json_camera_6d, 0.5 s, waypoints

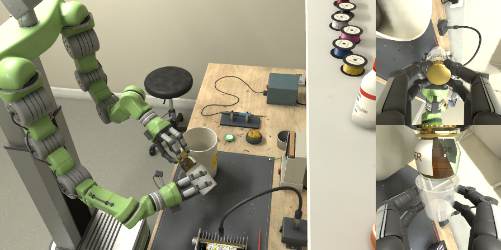R 46 187 1253, 87 -31 39, 25 -39 -88, 58, tips 18 -37 147, 18 38 146, -18 36 146, -18 -35 146. L -24 101 1271, 65 74 -15, 30 -43 -85, 18, tips 21 16 144, 18 -18 144, -18 -19 144, -18 20 145. Camera 1119, -6 -75 -66
{"right": {"position": [0.046, 0.187, 1.253], "rotation": [-0.427, -0.865, 0.264, 0.253, -0.394, -0.884], "gripper": 0.058, "thumb": [0.018, -0.037, 0.147], "index": [0.018, 0.038, 0.146], "middle": [-0.018, 0.036, 0.146], "ring": [-0.018, -0.035, 0.146]}, "left": {"position": [-0.024, 0.101, 1.271], "rotation": [0.695, -0.507, 0.509, 0.304, -0.434, -0.848], "gripper": 0.018, "thumb": [0.021, 0.016, 0.144], "index": [0.018, -0.018, 0.144], "middle": [-0.018, -0.019, 0.144], "ring": [-0.018, 0.020, 0.145]}}

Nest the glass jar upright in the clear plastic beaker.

{"right": {"position": [0.046, 0.187, 1.253], "rotation": [-0.427, -0.865, 0.264, 0.253, -0.394, -0.884], "gripper": 0.043, "thumb": [0.018, -0.025, 0.144], "index": [0.018, 0.019, 0.143], "middle": [-0.018, 0.018, 0.143], "ring": [-0.018, -0.019, 0.143]}, "left": {"position": [0.001, 0.130, 1.266], "rotation": [0.695, -0.507, 0.510, 0.304, -0.436, -0.847], "gripper": 0.003, "thumb": [0.019, -0.006, 0.134], "index": [0.016, 0.015, 0.127], "middle": [-0.019, 0.016, 0.126], "ring": [-0.020, -0.017, 0.125]}}
